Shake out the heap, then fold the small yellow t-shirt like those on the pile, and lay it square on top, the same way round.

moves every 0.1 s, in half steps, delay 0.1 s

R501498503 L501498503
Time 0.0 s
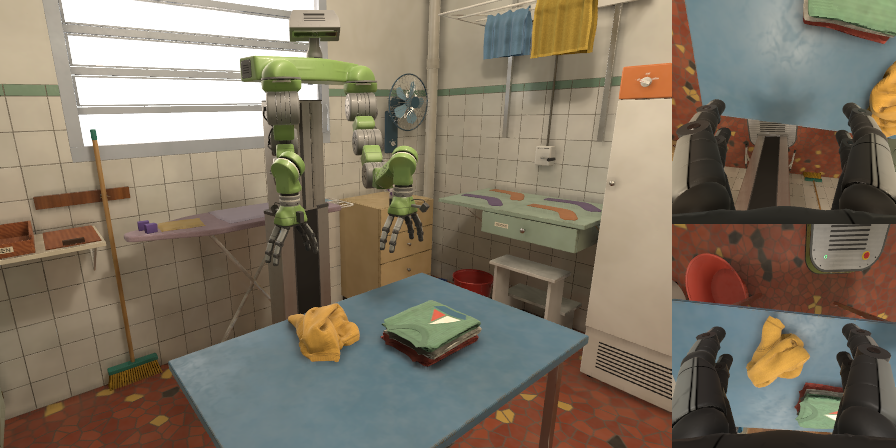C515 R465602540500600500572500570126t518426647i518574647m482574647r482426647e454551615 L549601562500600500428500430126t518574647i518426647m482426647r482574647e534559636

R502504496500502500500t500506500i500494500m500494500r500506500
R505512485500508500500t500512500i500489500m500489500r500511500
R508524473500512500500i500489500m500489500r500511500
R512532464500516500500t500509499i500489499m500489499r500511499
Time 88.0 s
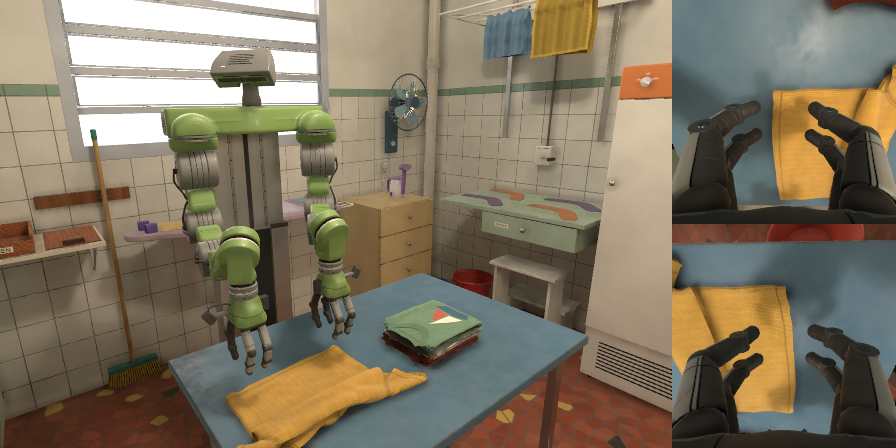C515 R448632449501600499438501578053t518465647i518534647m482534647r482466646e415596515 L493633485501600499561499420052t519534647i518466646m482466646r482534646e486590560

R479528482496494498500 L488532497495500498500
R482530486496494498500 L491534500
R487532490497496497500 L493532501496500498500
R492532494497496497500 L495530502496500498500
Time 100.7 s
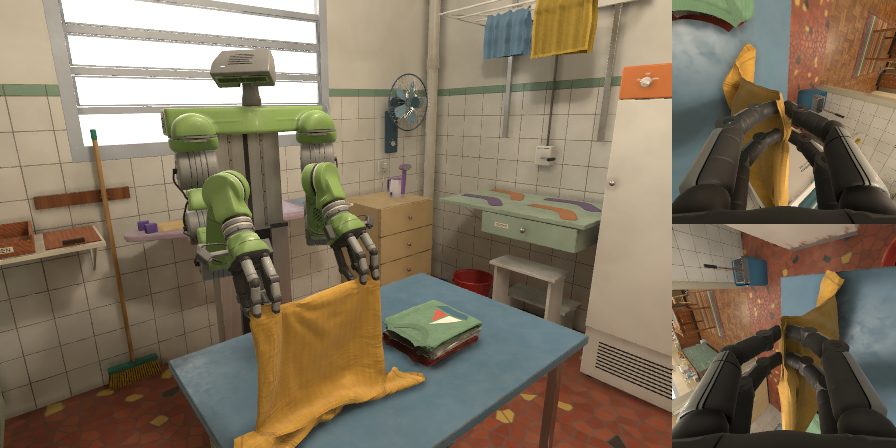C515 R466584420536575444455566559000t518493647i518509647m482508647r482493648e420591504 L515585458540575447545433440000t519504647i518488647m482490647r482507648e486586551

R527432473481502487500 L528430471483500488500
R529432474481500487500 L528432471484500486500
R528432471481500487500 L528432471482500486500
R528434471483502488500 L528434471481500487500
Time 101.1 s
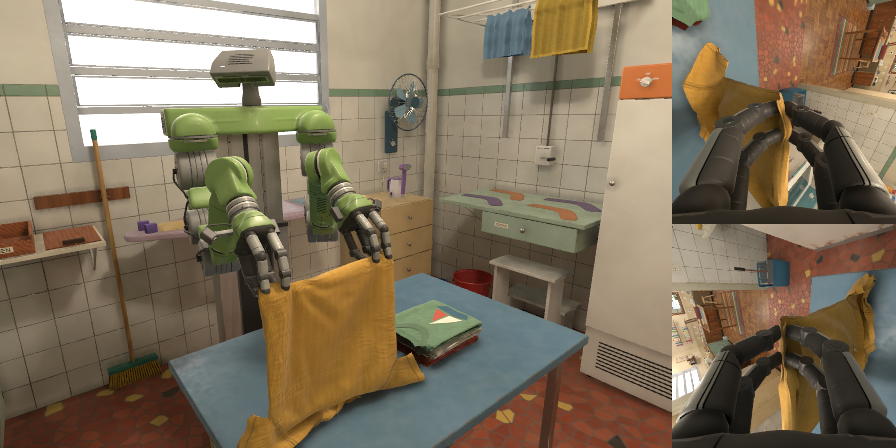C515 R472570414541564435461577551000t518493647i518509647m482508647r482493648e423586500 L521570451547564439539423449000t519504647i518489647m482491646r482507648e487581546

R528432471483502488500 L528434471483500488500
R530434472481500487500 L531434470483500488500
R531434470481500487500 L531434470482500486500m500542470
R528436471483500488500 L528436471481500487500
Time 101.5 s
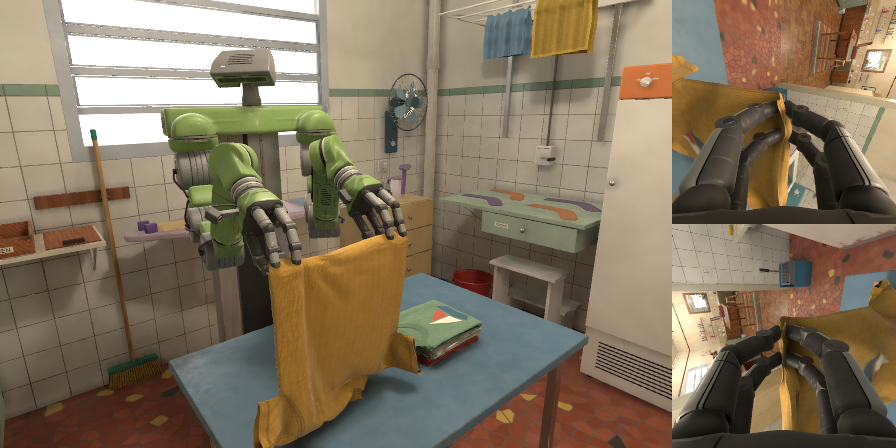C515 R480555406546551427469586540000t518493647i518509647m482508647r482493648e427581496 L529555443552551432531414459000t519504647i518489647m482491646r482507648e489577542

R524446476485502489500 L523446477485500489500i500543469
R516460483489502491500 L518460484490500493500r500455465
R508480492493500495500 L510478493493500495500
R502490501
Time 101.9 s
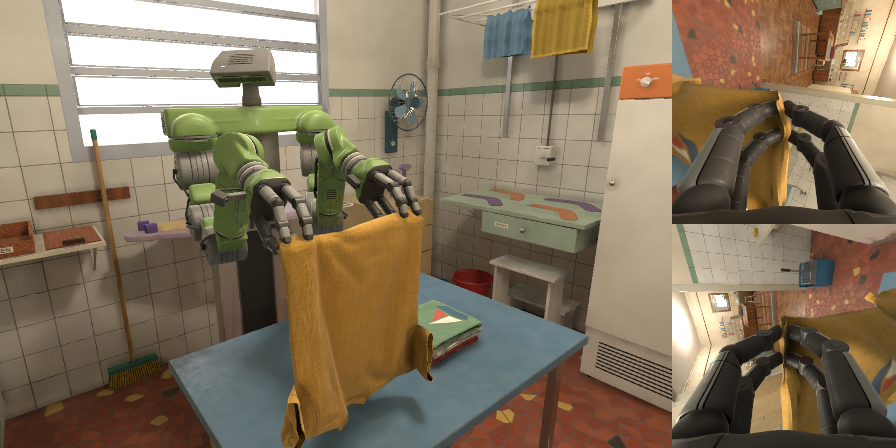C515 R483546401548543424474590534000t518493647i518509647m482508647r482492648e429577494 L532547439555543428526410466000t519504647i518489647m482491646r482507648e490573539

hold
hold
hold
hold
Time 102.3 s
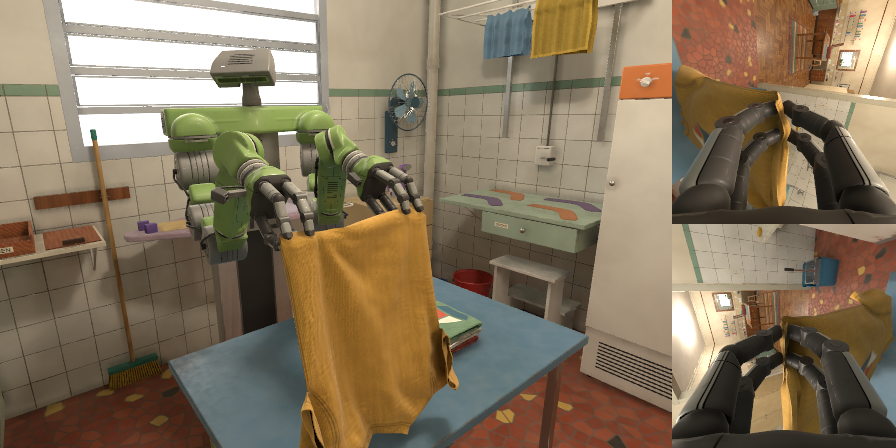C515 R483546401549542424474591534000t518493647i518509647m482508647r482492648e429577494 L532546439555542428525409467000t519504647i518489647m482491646r482507648e490574539

hold
hold
hold
hold
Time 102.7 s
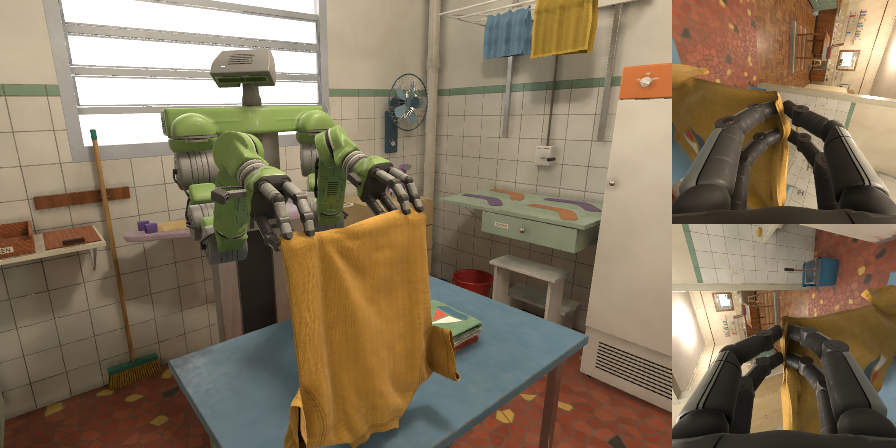C515 R483546401549542424474591534000t518493647i518509647m482508647r482492648e429577494 L533546439555542428525409467000t519504647i518489647m482491646r482507648e490574539

hold
hold
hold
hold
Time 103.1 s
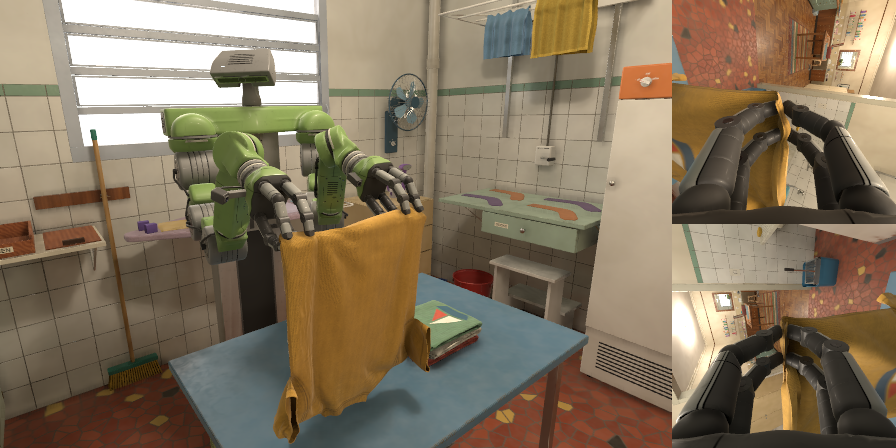C515 R483546401549542424474591534000t518493647i518509647m482508647r482492648e429577494 L532546439555542428525409467000t519504647i518489647m482491646r482507648e490574539

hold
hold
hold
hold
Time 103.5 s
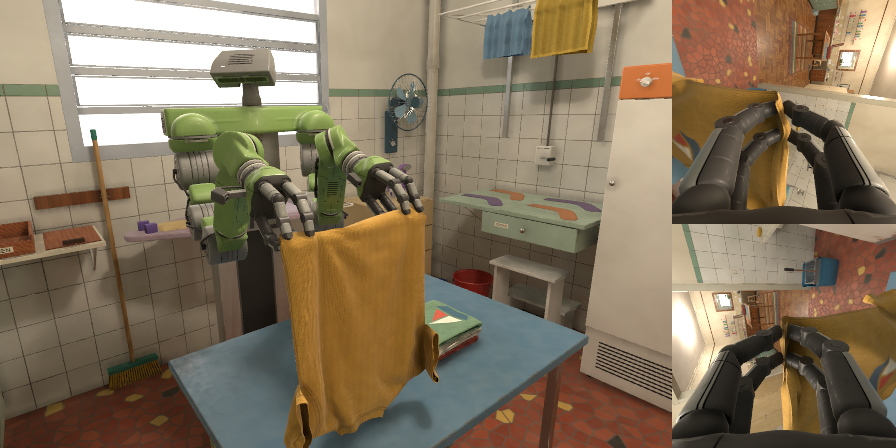C515 R483546401549542424474591534000t518493647i518509647m482508647r482492648e429577494 L533546439555542428525409467000t519504647i518489647m482491646r482507648e490574539

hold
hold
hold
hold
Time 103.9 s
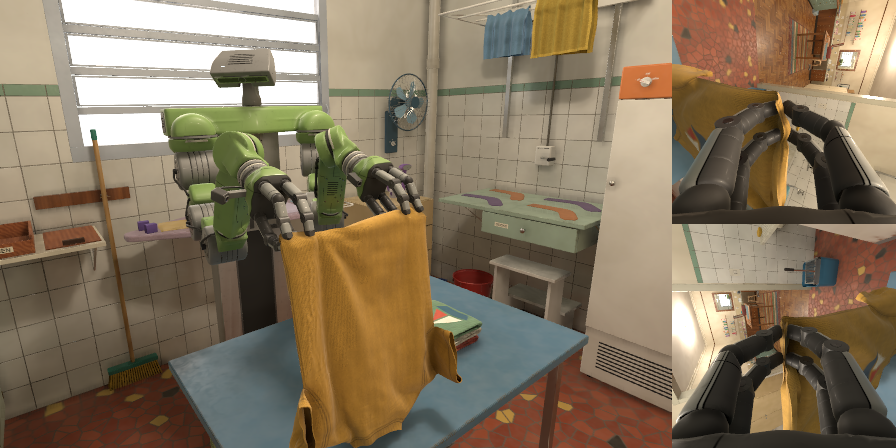C515 R483546401549542424474591534000t518493647i518509647m482508647r482492648e429577494 L533546439555542428525409467000t519504647i518489647m482491646r482507648e490574539

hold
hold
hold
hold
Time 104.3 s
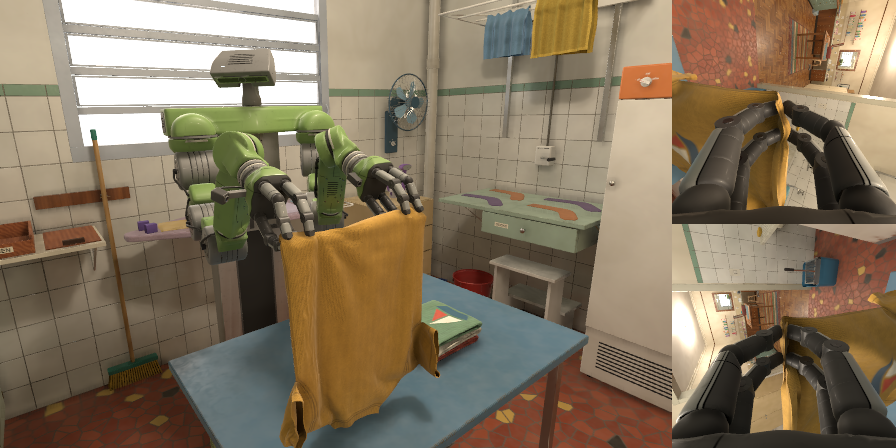C515 R483546401549542424474591534000t518493647i518509647m482508647r482492648e429577494 L533546439555542428525409467000t519504647i518489647m482491646r482507648e490574539

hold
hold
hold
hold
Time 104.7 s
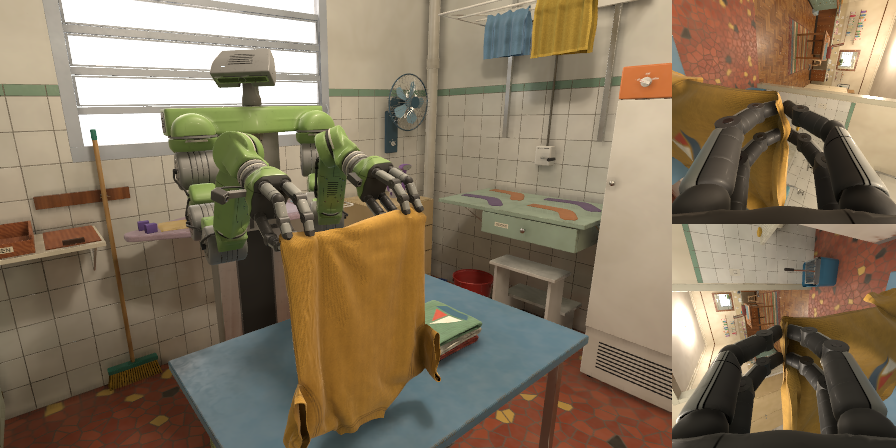C515 R483546401549542424474591534000t518493647i518509647m482508647r482492648e429577494 L533546439555542428525409467000t519504647i518489647m482491646r482507648e490574539

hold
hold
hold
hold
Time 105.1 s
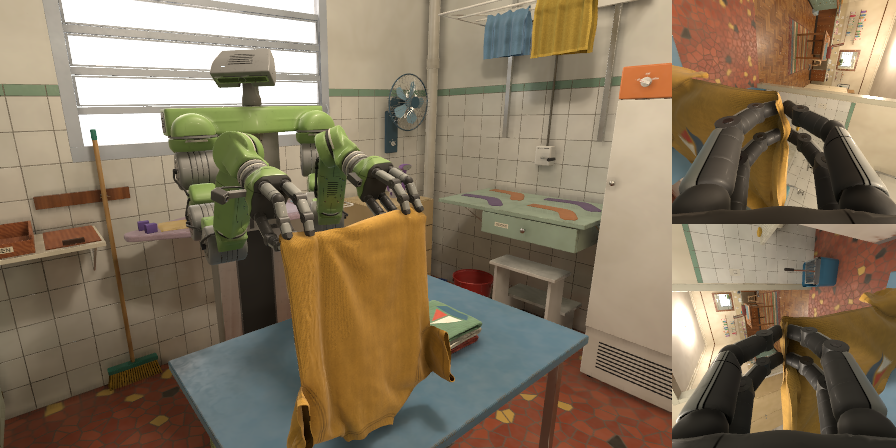C515 R483546401549542424474591534000t518493647i518509647m482508647r482492648e429577494 L533546439555542428525409467000t519504647i518489647m482491646r482507648e490574539

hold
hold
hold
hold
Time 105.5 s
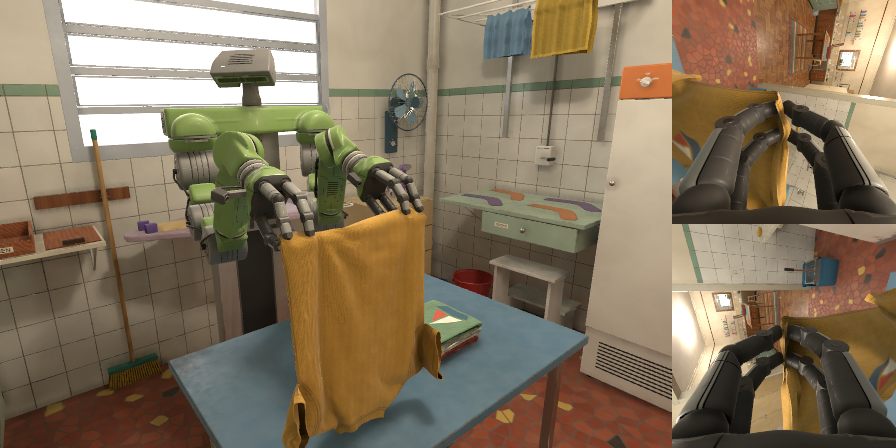C515 R483546401549542424474591534000t518493647i518509647m482508647r482492648e429577494 L533546439555542428525409467000t519504647i518489647m482491646r482507648e490574539

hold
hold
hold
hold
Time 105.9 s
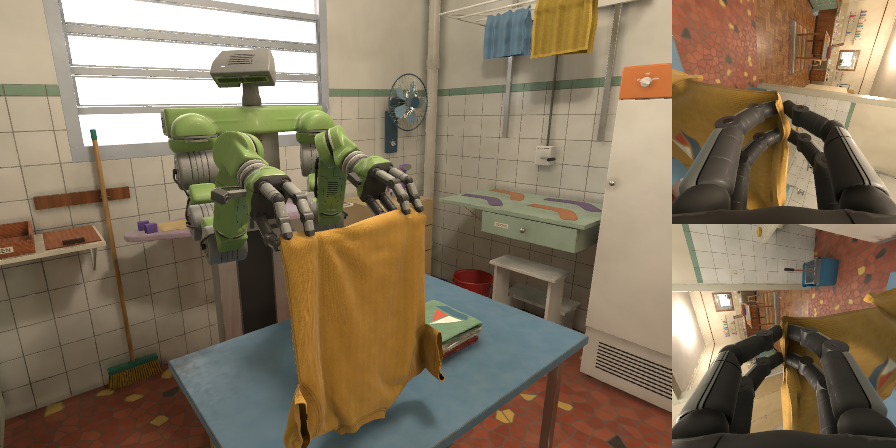C515 R483546401549542424474591534000t518493647i518509647m482508647r482492648e429577494 L533546439555542428525409467000t519504647i518489647m482491646r482507648e490574539

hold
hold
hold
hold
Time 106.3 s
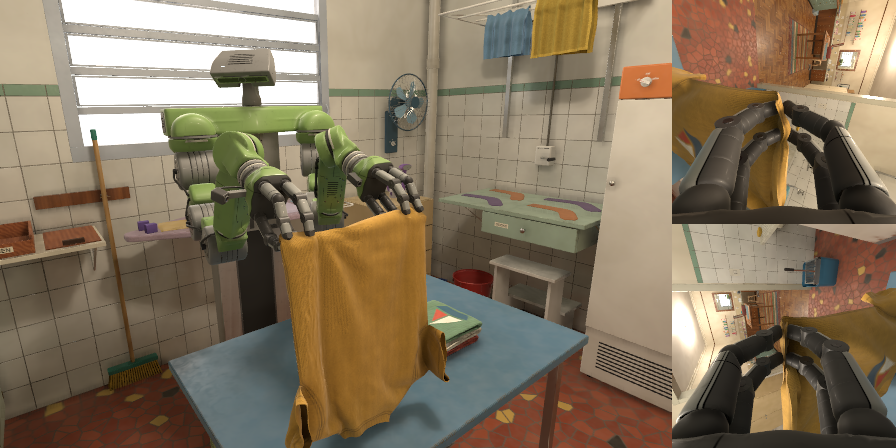C515 R483546401549542424474591534000t518493647i518509647m482508647r482492648e429577494 L533546439555542428525409467000t519504647i518489647m482491646r482507648e490574539

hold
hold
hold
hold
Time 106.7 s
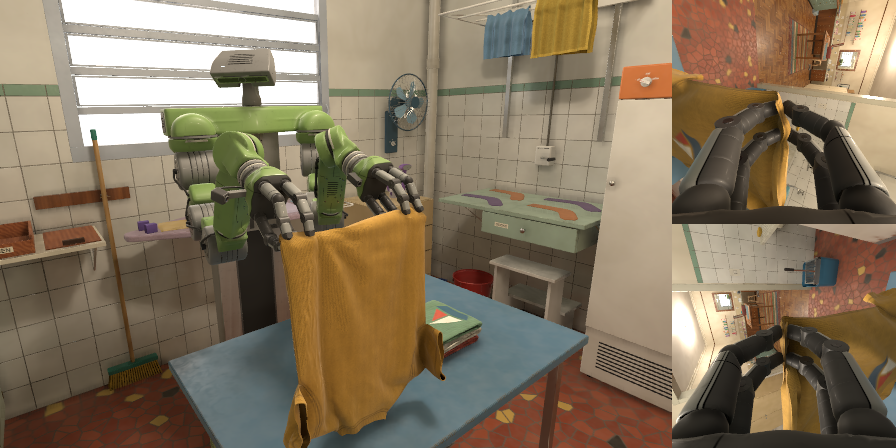C515 R483546401549542424474591534000t518493647i518509647m482508647r482492648e429577494 L533546439555542428525409467000t519504647i518489647m482491646r482507648e490574539

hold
R496514505502500501500 L499516506501500503500
R492530508505500504500 L497532512505500504500
R486540516508500506500 L493540521508500506500
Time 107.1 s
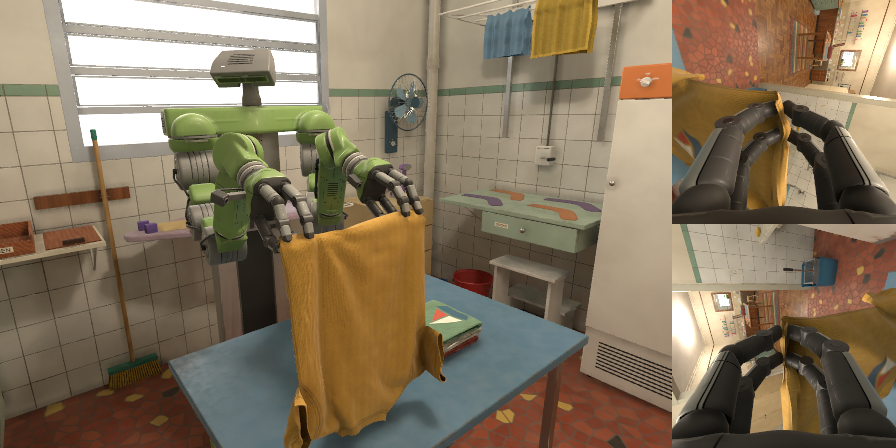C515 R482550402548545425472589536000t518493647i518509647m482508647r482492648e428579495 L532551440554545429527411464000t519504647i518489647m482491646r482507648e490575540

R480536526510500507500 L484536530510500507500
R469534541509500509500e492510508 L473534543511500509500e492522514
R462528551511500509500 L462528551511500509500
R461528555511500509500 L459528554511500509500
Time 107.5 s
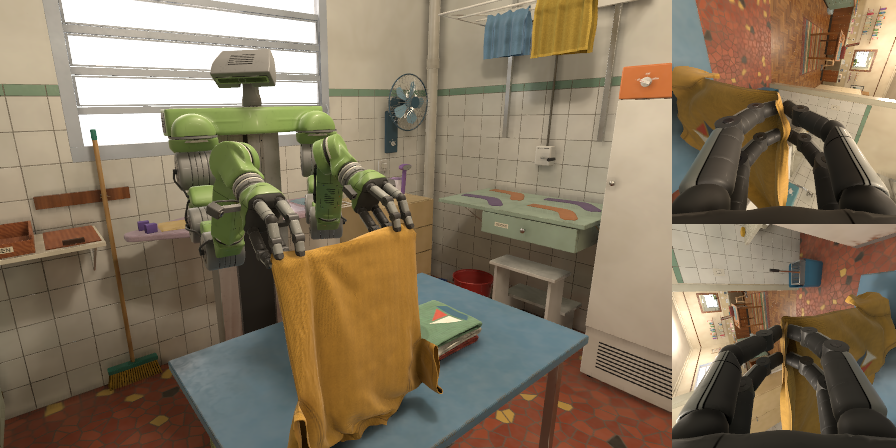C515 R477557409545552428468585541000t518493647i518509647m482508647r482493648e425583498 L527558447552552432532415459000t519504647i518489647m482491646r482507648e488580544

R463526554512498507500 L460528552513500510500
R467532551514498508500 L466534548513500510500
R469536545514500508500 L467536545513500510500
R468540543513500510500 L470540544513500510500
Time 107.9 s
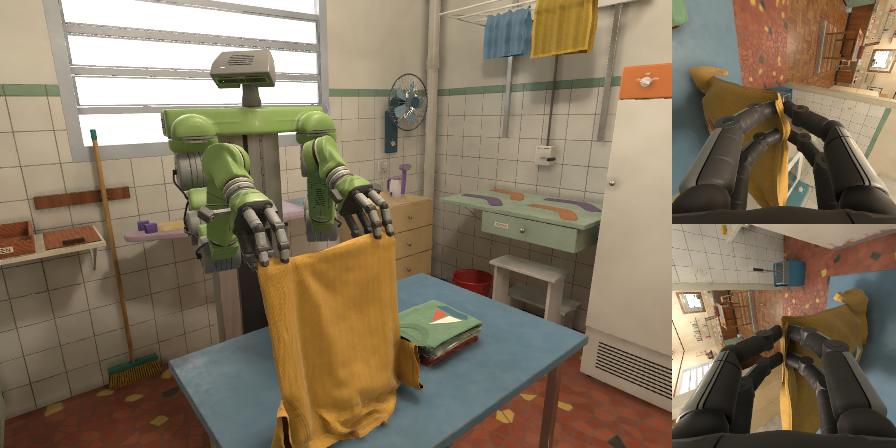C515 R469564419543560433463580548000t518493647i518509647m482508647r482493648e422587503 L519565457548561436537420452000t519504647i518489647m482491646r482507648e486583549

R471540542513498510500 L471540542514500508500
R471540542513498510500 L471542542514500508500
R471542542514500508500 L469542541513500510500
R471544542514500508500 L471544542513500510500
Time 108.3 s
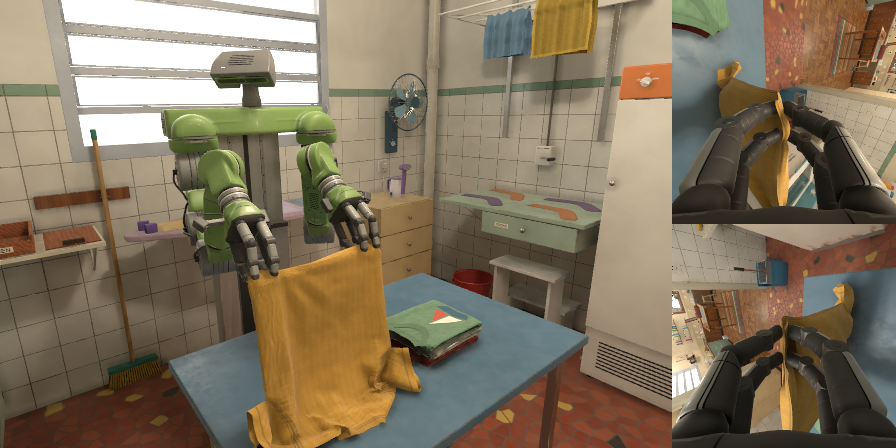C515 R463573427539569439458572555000t518493647i518509647m482508647r482493648e418591508 L513574465544569442542428445000t519504647i518489647m482491646r482507648e483586555

R471544542513500510500 L471544542511500509500
R471542540511500509500 L471544540511500509500
R471544540510500507500 L473542541512498507500
R471544540510498507500 L473544541510498507500
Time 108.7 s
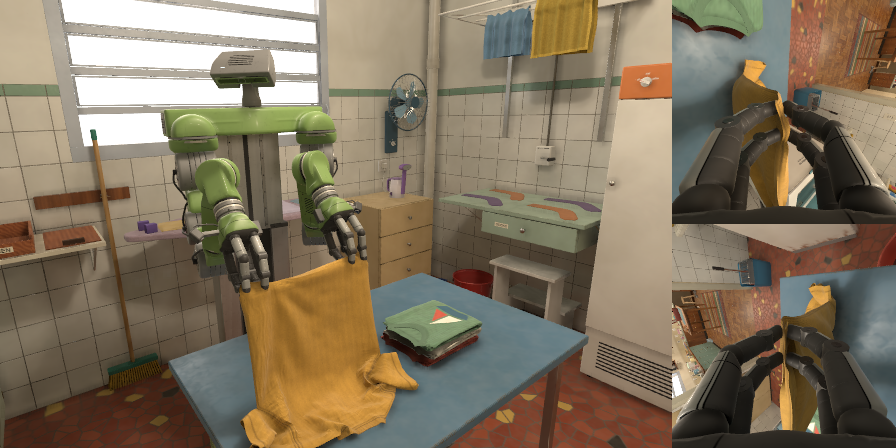C515 R457583435535575444454566560000t518493647i518509647m482508647r482493648e414595514 L507583474540576448546435440000t519504647i518489647m482491646r482507648e482590561

R471544540510498507500 L471546540510500507500
R471544540510500507500 L471544540509500509500
R472546538510500507500 L472544538509500509500
R472546538510500507500 L472546538508500506500
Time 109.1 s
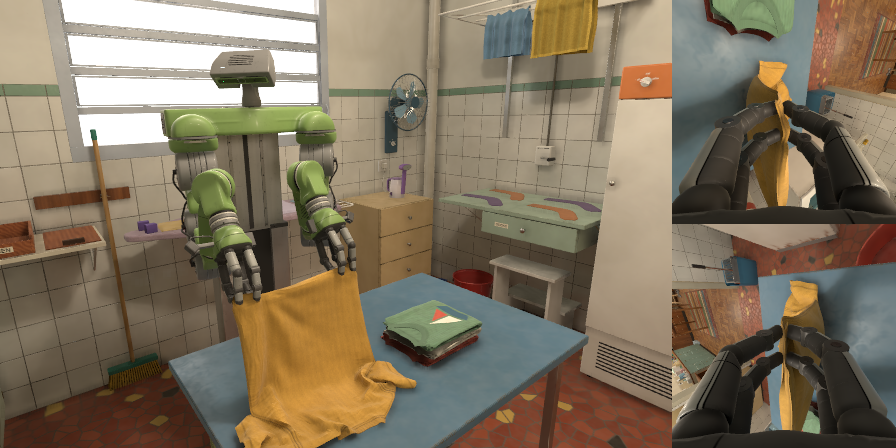C515 R451592443532580450451559564000t518493647i518509647m482508647r482493648e410599522 L501593481536581453549441436000t519504647i518489647m482491646r482507648e480593569

R472546538510500507500 L472546538508500506500
R472544538510500507500 L471546540510500507500
R472544538510500507500 L473546541509500509500
R472546538508500506500 L472548538509500509500
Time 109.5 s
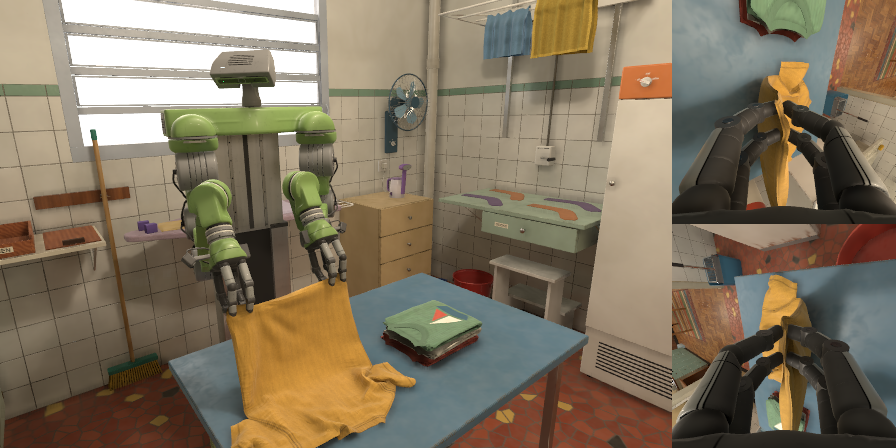C515 R445602451528585456449553568000t518493647i518509647m482508647r482493648e406603529 L495603489532585458552447433000t519504647i518489647m482491646r482507648e480597577

R472548538508498506500 L472548538510500507500
R472548538510498507500 L472546538510500507500
R472546538510500507500 L472546538510500507500
R472546538508500506500 L474546539508500506500
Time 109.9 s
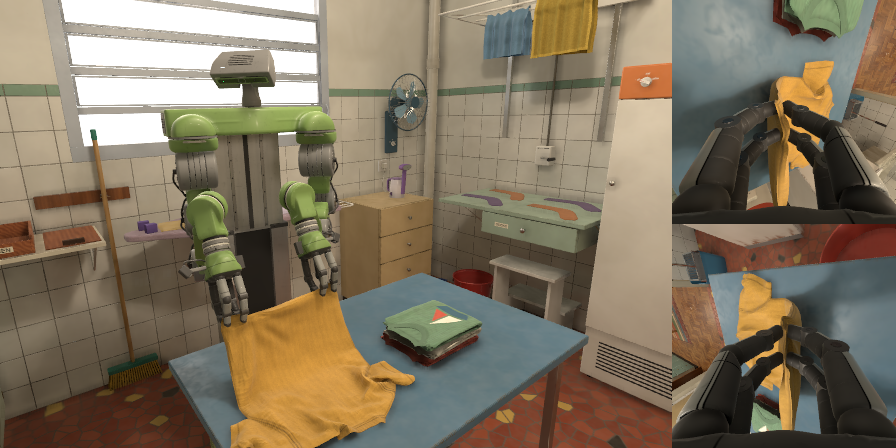C515 R438613460524589462446545571000t518493647i518509647m482508647r482493648e402607537 L488614498528589464554455429000t519504647i518488647m482491646r482507648e479599584

R472548538508500506500 L474548539507500505500
R472548538508500506500 L472550538508500508500
R475550537507500505500 L473550536508500508500
R475550537507500505500 L473550536507500505500
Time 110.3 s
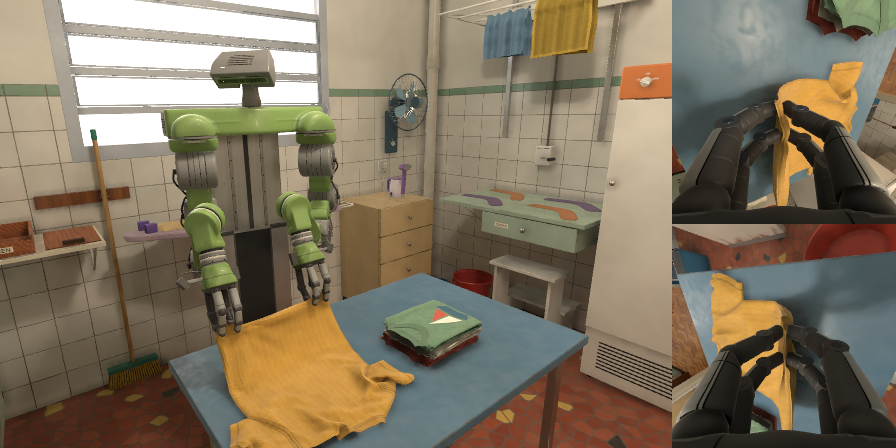C515 R433622466522591466444540573000t518493647i518509647m482508647r482493648e399611546 L483623505524592468556460427000t519504647i518488647m482491646r482507648e480602592

R473550536508500506500 L473550536507500505500
R473548536508500506500 L475548537507500505500
R472548538507500505500 L475548537507500505500
R472546538507500503500 L472546538507500505500
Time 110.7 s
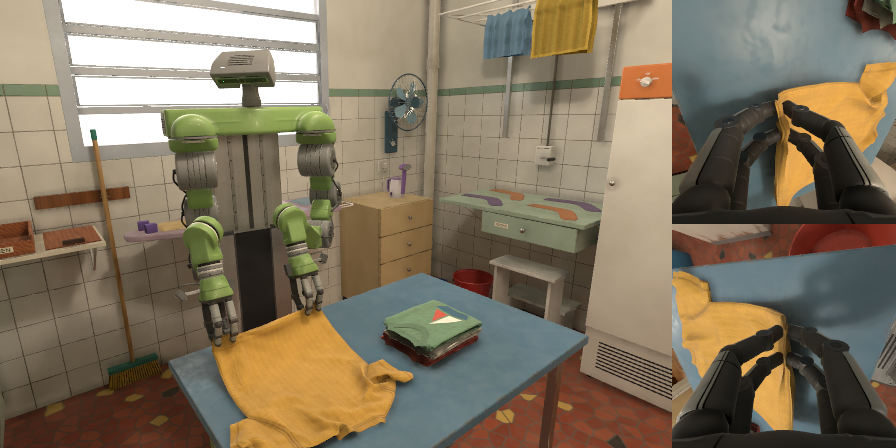C515 R428633474518594471443534575000t518493647i518509647m482508647r482493648e396613555 L478633512521594472557465426000t519504647i518488647m482491646r482507648e481604599

R471544540507500503500 L469544541507500505500
R468540543 L470540544505500504500
R468536543501500503500 L470538544
R473528536 L473528536
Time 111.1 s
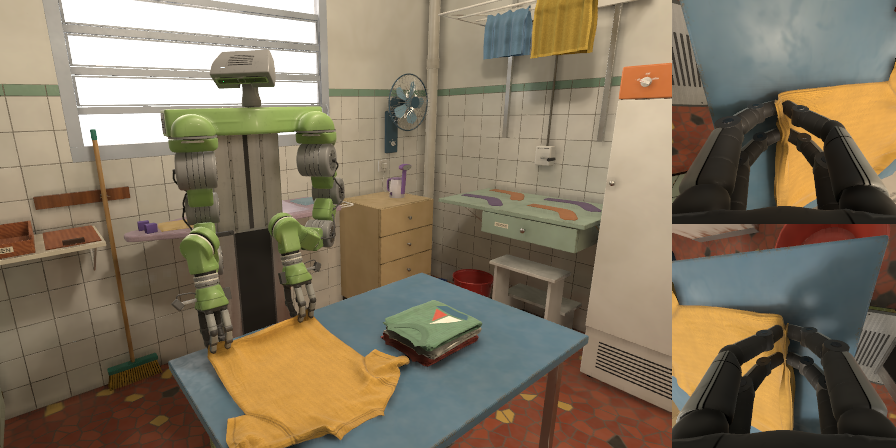C515 R421642482517595473442531576000t518493647i518509647m482508647r482493648e393615566 L471642520519595475558468425000t519504647i518488647m482491646r482507648e483606606

R481520529 L480518526
R488510517 L491510516
Re499498508 Le502510501
hold
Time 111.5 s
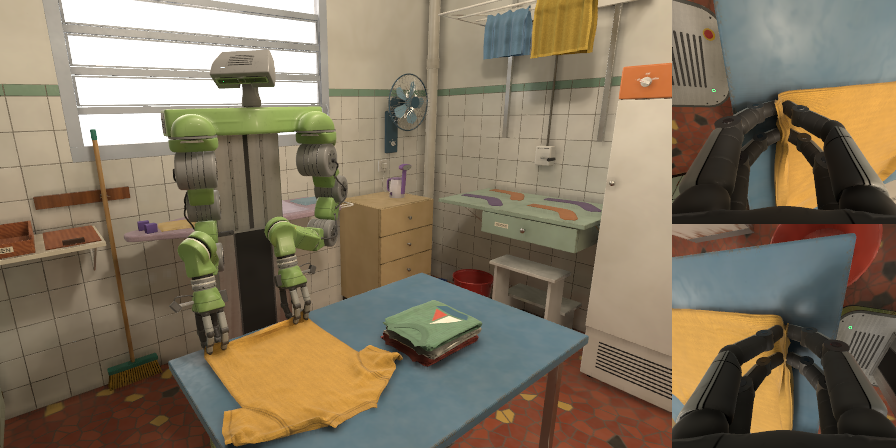C515 R419644486516595473442531576000t518493647i518509647m482508647r482493648e392615571 L469645524519595475558469425000t519504647i518488647m482491646r482507648e484607609

L500498500502500501500
hold
hold
hold
L500500500
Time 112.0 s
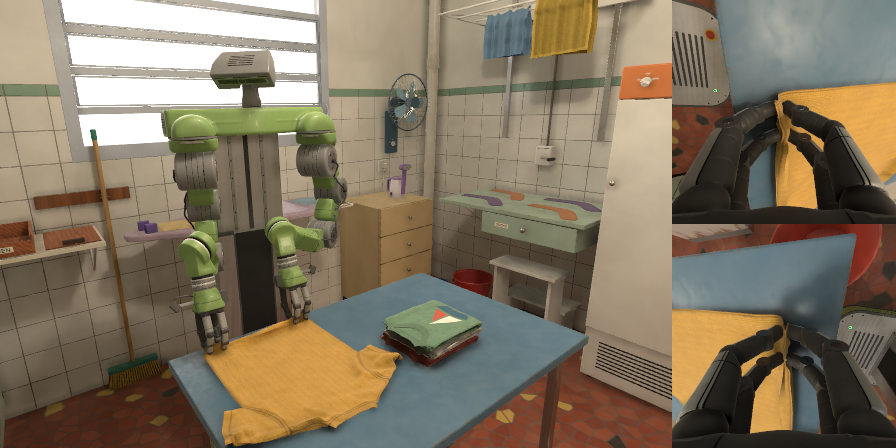C515 R419644486516595474442531576000t518493647i518509647m482508647r482493648e392615571 L469645524519595476558469424000t519504647i518488647m482491646r482507648e484607608

R500500500
hold
hold
R500500500
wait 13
R494500508502500501500 L493500510501500503500
R488500517505500502500 L488500517503500503500
R484500521507500503500 L487500520505500504500
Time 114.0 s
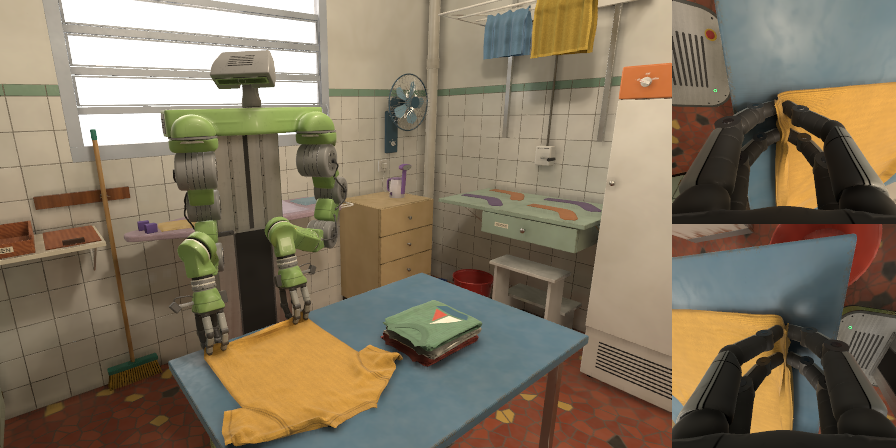C515 R418645486516595474442530576000t518493647i518509647m482508647r482493648e392614572 L468645525518595476558470424000t519504647i518488647m482491646r482507648e484607609

R484500521505500504500 L486502522505500502500
R485502520505500504500 L484502521507500503500
R487502519505500504500 L486500518505500504500
R491500511 L491500511
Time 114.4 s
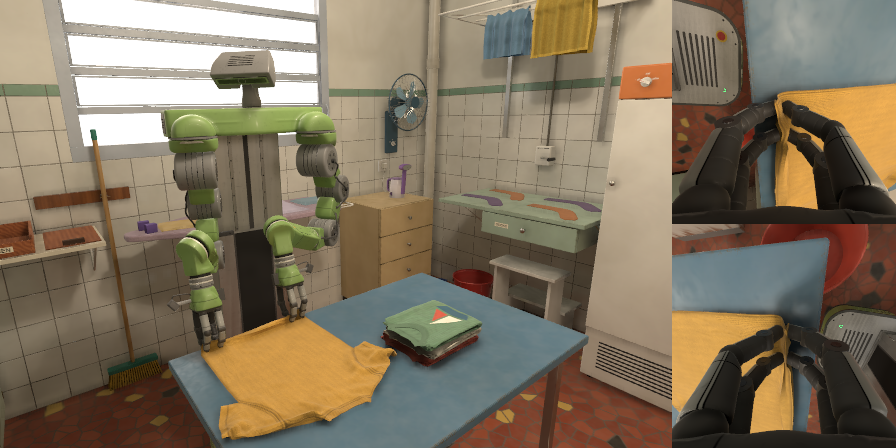C515 R414645491513597478441525577000t518493647i518509647m482509647r482493648e392613574 L464645529515597480559475423000t519504647i518488647m482491646r482507648e485605610

R495500507502498501500
R500500500500500500500
hold
hold
L499500502
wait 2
R499498502502500501500
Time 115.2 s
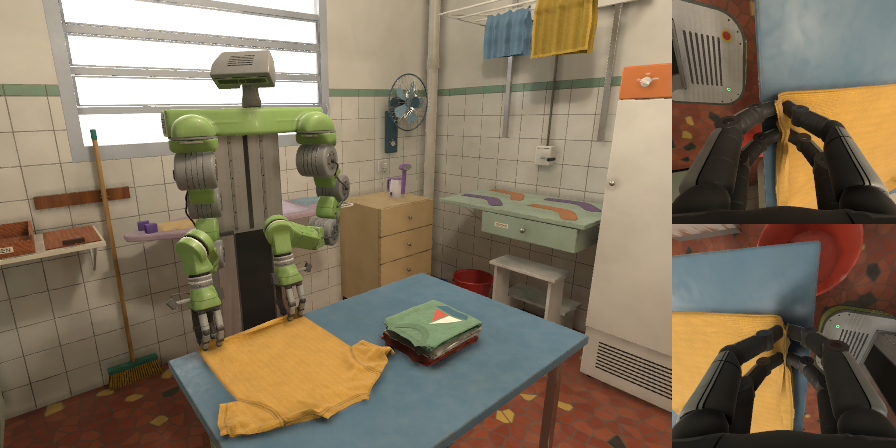C515 R414645491513597478441525577000t518493647i518509647m482509647r482493648e392613574 L464645530515597480559475423000t519504647i518488647m482491646r482507648e485605610

R498498504t500524485i500464475m500465476r500537474 L499498502502500501500t499476484i500536476m500535477r500464474
R500500500500500500500t500502495i500489491m500490491r500510491 L500500500500500500500t499499495i500512492m500510493r500490491
Rt500480500i500517499m500517499r500481499 L500500500t500523500i500486499m500483500r500519499
Rt500474500i500525499m500524499r500473499 Lt500526500i500478500m500476500r500526499
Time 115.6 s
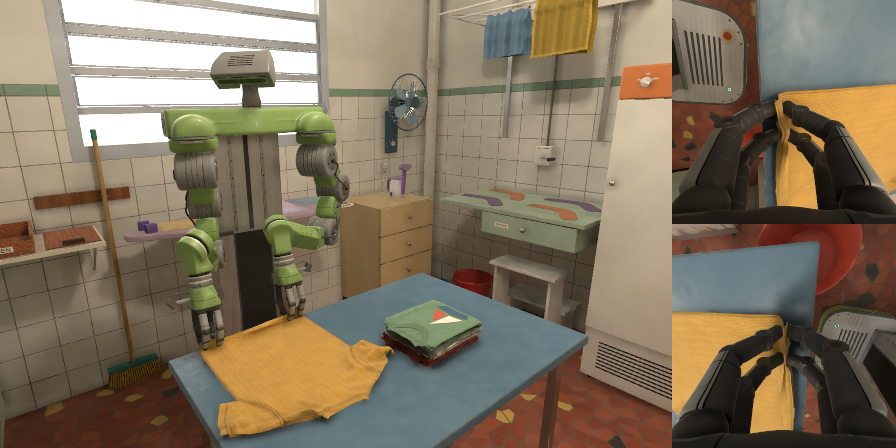C515 R414644491513597479441524577000t518492646i518508646m482509646r482493646e392613574 L464645530515597481559476423001t519506646i518489646m482491645r482508646e485605610

R500500500t500472501i500530501m500529501r500470500 L500500500498500499500t500530500i500472501m500472501r500530500
Rt500487500i500517501m500516501r500483500 Lt500514500i500484501m500484501r500517500
Rt500498500i500506500m500505500r500495500 Lt500504500i500495500m500495500r500506500
Ri500499501 Lr500499500
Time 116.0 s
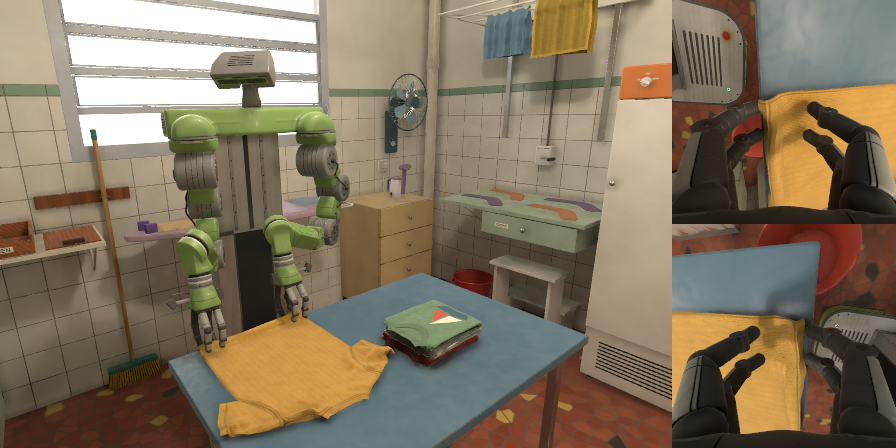C515 R414645491513597479441525577054t518464646i518534646m482535646r482465646e392613574 L464646530515597480559475423054t519535646i518466646m482465646r482535646e485605610

hold
Lm500501500
hold
R499496502 L500494500
R499484502e499484502 L500484500e500484500
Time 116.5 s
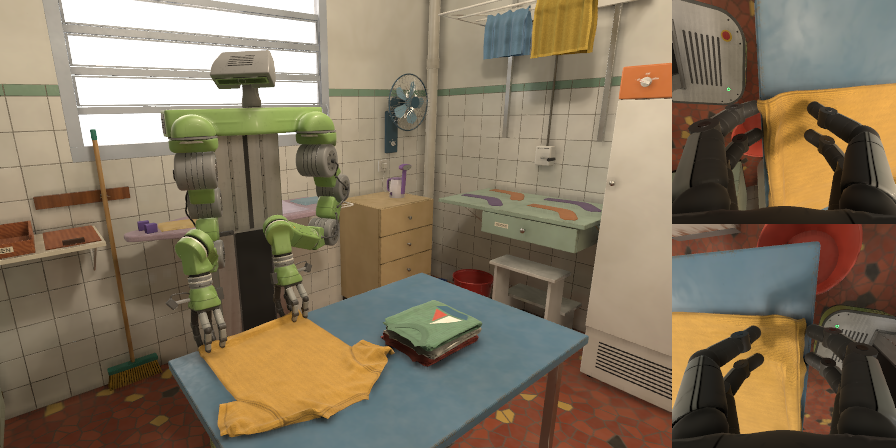C515 R414644491513597479441525577050t518467647i518533647m482534646r482467646e392613574 L464645530515597480559475423051t519533646i518466646m482466646r482533646e485605610

R499468502e499468502 L499468502e500468500
R501504503 L500502500
R502500501500500500500
hold
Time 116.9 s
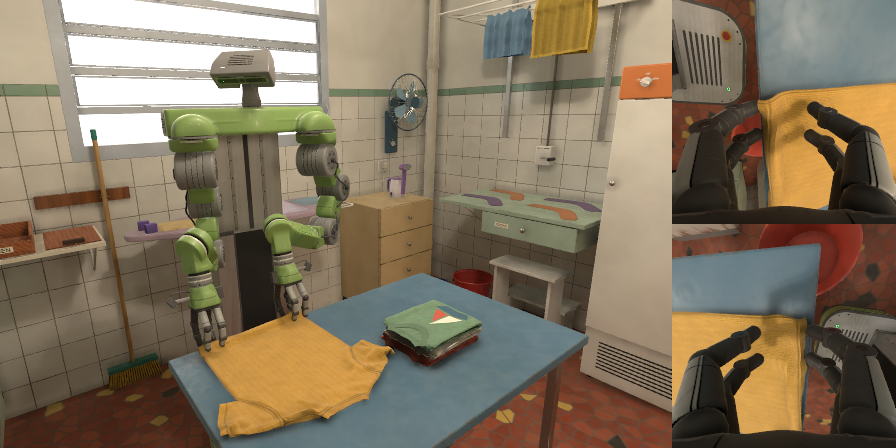C515 R414644491513597479441525577050t518467647i518533647m482534646r482467646e392613573 L464645530515597480559475423051t519533646i518466646m482466646r482533646e485605610

R499500502
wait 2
Re501506498
Re500514496 Le500502500
R500498500 L499498502
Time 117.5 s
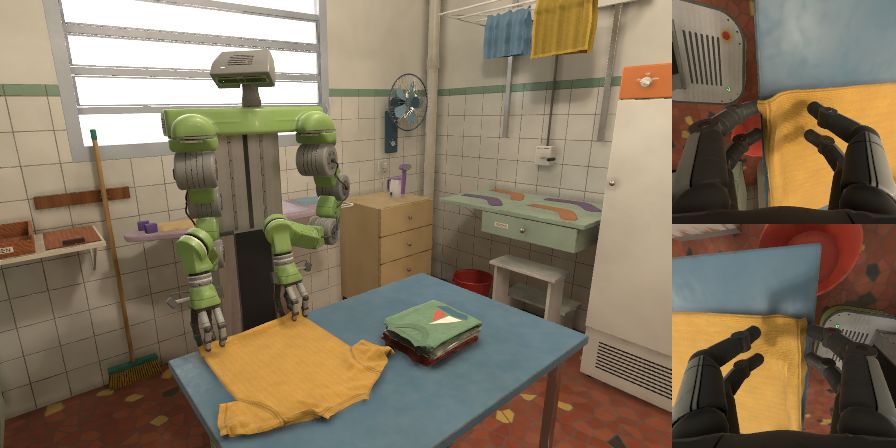C515 R414644491513597478441525577050t518467647i518533647m482534646r482467646e392614573 L464645530515597480559475423051t519533646i518466646m482467646r482533646e485605610

R505482498504504500500e503502477 L503480497504500502500
R510464493510508502500e506490457 L510460493508500506500e495488491
R516456488514512502500 L515450487509496509500
R521458481514518502500 L520454480509488509500
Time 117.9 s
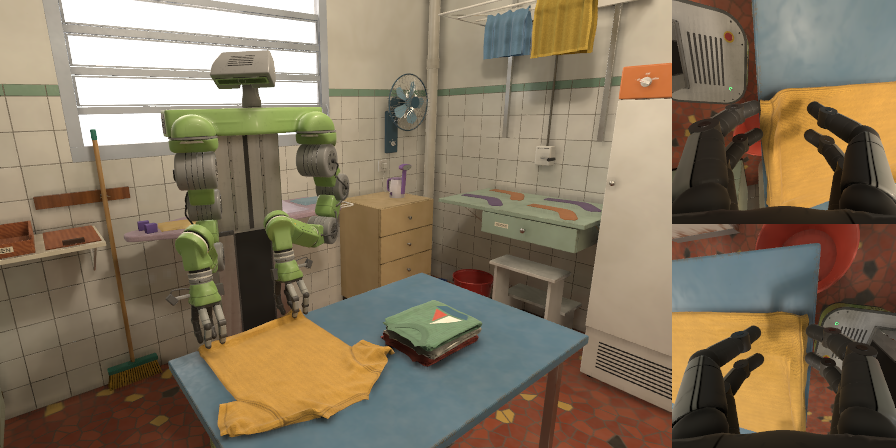C515 R415639490511598482444521580050t518467647i518533647m482534646r482467646e393612566 L465639529512598483560479423051t519533646i518466646m482467646r482533646e483602607

R528464477513522501500 L527462475509480509500
R534468473510524502500 L533468471505476509500
R537476470510526502500 L539476467503472508500
R499498502500500500500 L499498502500500500500
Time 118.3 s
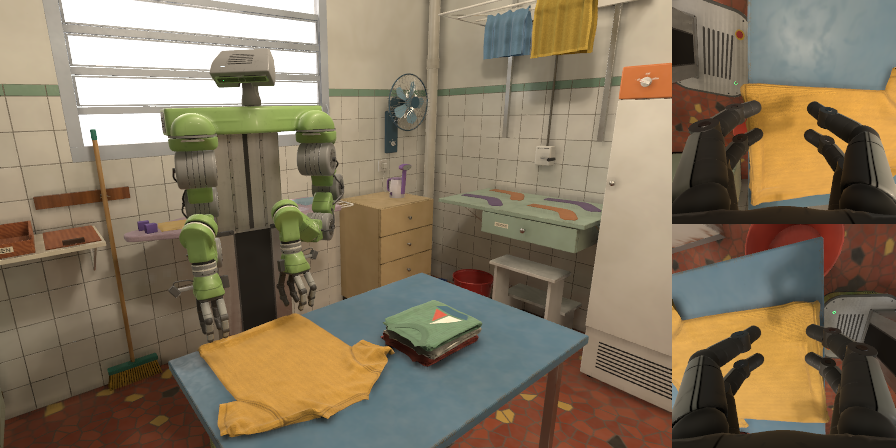C515 R419634486509599488452515587050t518467647i518533647m482534646r482467646e394607560 L469634525509599489567486427051t519533646i518467646m482467646r482533646e482598602

hold
hold
hold
hold
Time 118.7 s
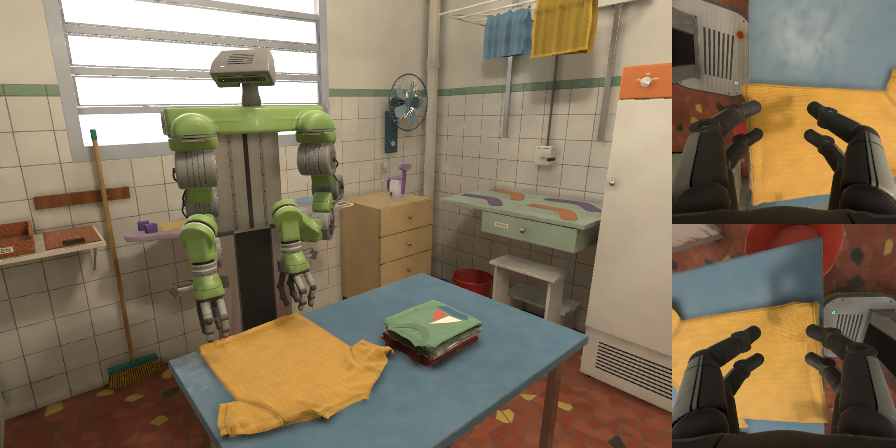C515 R419634487509599488452515587050t518467647i518533647m482534646r482467646e394607559 L469633525509599489567486427051t519533646i518467646m482467646r482533646e481598602

hold
hold
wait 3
R503500497
R527500473e508490471 Le500502500
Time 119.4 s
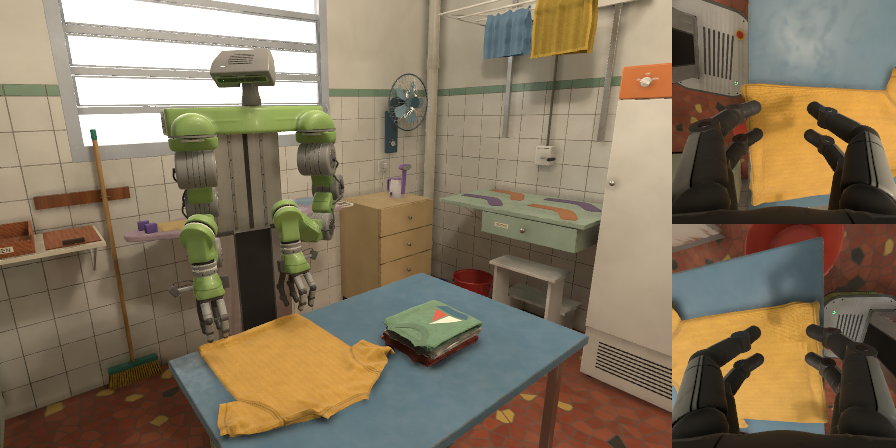C515 R419634486509599488452515587050t518467647i518533647m482534646r482467646e394607559 L469634525509599489567486427051t519533646i518467646m482467646r482533646e481598602

R554498447
R577498435
R584498439
R559498460
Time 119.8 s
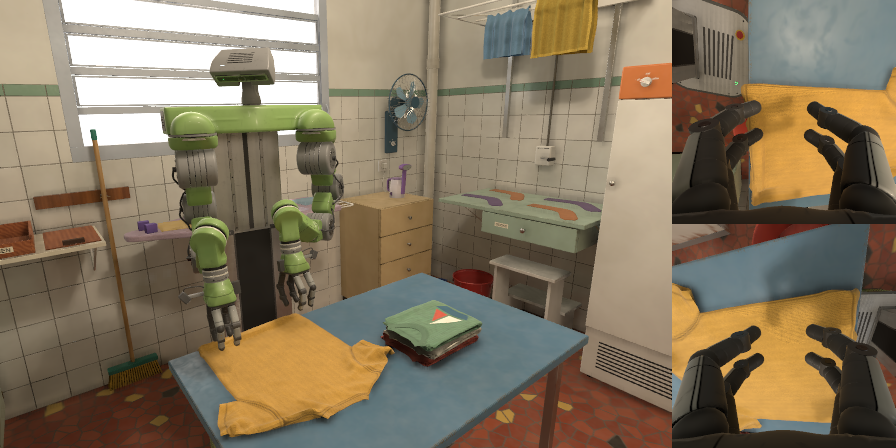C515 R435634473509599489452514587050t518467647i518533647m482533646r482467646e400605545 L469634525509599489567486427051t519533646i518467646m482467646r482533646e481598602

R524498486
hold
hold
hold
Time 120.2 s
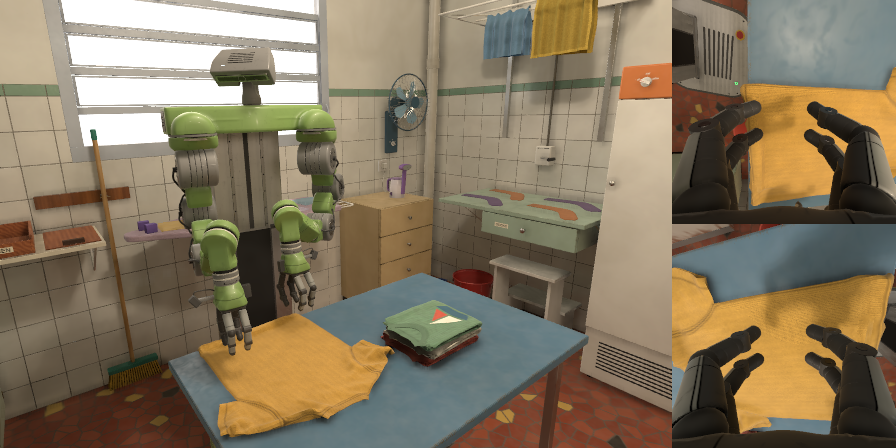C515 R436634473509599488452515587050t518467647i518533647m482533646r482467646e401605543 L468633525509599489567486427051t519533646i518467646m482467646r482533646e481598602

hold
hold
hold
R499500502e496476509 L499500502e501492503
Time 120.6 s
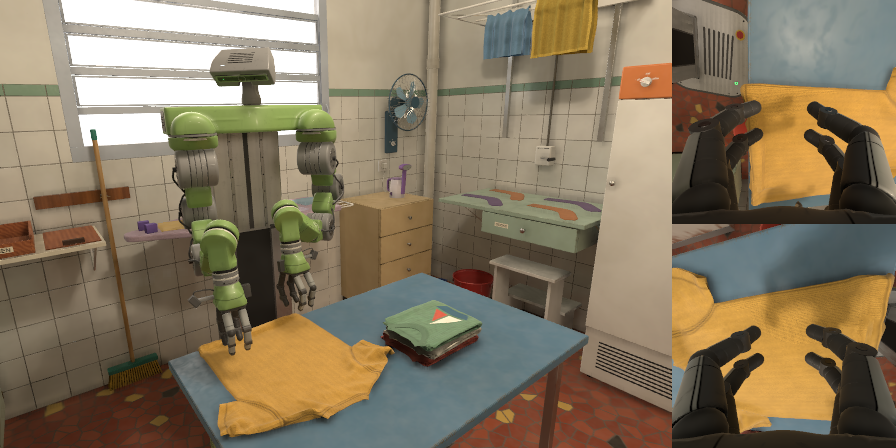C515 R436634473509599488452515587050t518467647i518533647m482533646r482467646e401605543 L469634525509599489567486427051t519533646i518467646m482467646r482533646e481598602

Re496474509 Le502490505
Re496476509 L499500502e502484505
Re497484507 Le501486507
Re495480507 Le503482508
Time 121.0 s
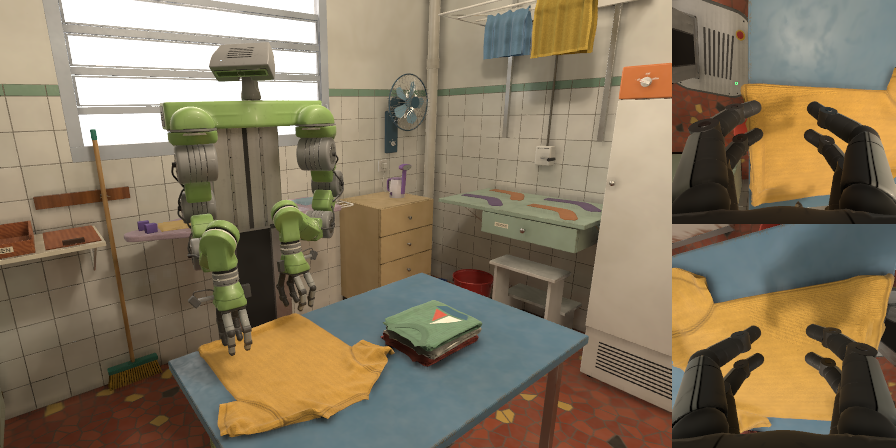C515 R436634472509599488452515587050t518467647i518533647m482533646r482467646e400600545 L468634525509599489567486427051t519533646i518467646m482467646r482533646e482595603

R501502503e495484507 Le501486507
Re498488505 Le502488505
Re498492504 Le500492504
Re497496501 Le501494503
